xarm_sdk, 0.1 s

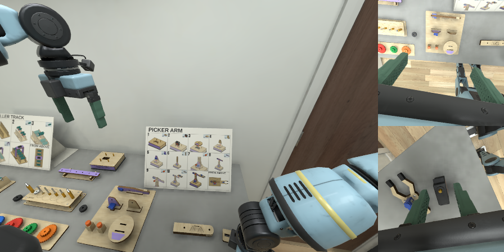R 326 -79 37, 0 -1 -100, -98 21 0, 44. L 373 400 417, 0 0 -100, 0 -100 0, 110. Base. Head 16 29. Camera 132 25 587, 84 25 -49, 28 -96 0
right.set_servo_cartesian([325.7, -78.7, 36.8, 179.9, -0.4, -101.9])
right.set_gripper_position(339)
left.set_servo_cartesian([373.2, 400.2, 417.4, 180.0, -0.1, 0.0])
left.set_gripper_position(850)
base.move(0.0, 0.0, 0.0)
head.move(16.4, 29.4)

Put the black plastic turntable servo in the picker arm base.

right.set_servo_cartesian([326.1, -78.6, 34.7, 180.1, -0.3, -101.9])
left.set_servo_cartesian([373.2, 400.3, 417.7, 180.0, -0.2, 0.0])
